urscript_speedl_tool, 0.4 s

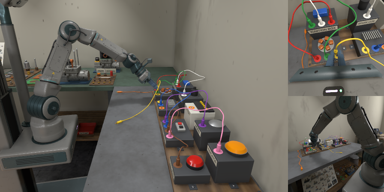R 75 401 1145, 70 71 -4, -6 0 -100, 10. Camera 495, 0 37 93, 100 0 0

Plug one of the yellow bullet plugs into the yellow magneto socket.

speedl(in_tool([-0.025, 0.006, 0.024, 0.00, 0.02, 0.00]), a=5)
rq_move(255)
